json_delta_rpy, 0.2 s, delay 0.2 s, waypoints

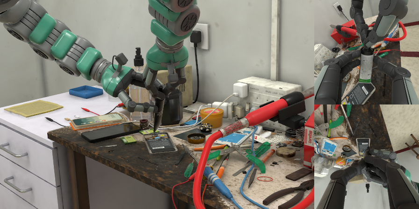R 752 -5 190, 29 47 -83, -84 54 1, 0, tips 0 -9 145, 12 3 144, -12 12 147. L 763 27 154, 36 -82 -45, -90 -17 -40, 24, tips 0 21 145, 12 -19 146, -12 -21 146. Camera -94 -848 505, 67 69 -28, 70 -71 -4

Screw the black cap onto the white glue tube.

{"right": {"position": {"x": -0.9, "y": 0.0, "z": -1.0}, "rotation": {"roll": 4.4, "pitch": 10.0, "yaw": -16.4}, "thumb": {"thumb_x": 0.0, "thumb_y": 6.5, "thumb_z": -2.8}, "index": {"index_x": 0.0, "index_y": -0.1, "index_z": -0.1}, "middle": {"middle_x": 0.0, "middle_y": -7.4, "middle_z": -2.9}}, "left": {"position": {"x": 0.1, "y": 0.1, "z": 0.3}, "rotation": {"roll": 0.4, "pitch": 0.4, "yaw": -0.1}, "grip": 0.08, "thumb": {"thumb_x": 0.0, "thumb_y": -10.3, "thumb_z": -3.5}, "index": {"index_x": 0.0, "index_y": 8.2, "index_z": -2.8}, "middle": {"middle_x": 0.0, "middle_y": 8.4, "middle_z": -2.5}}}
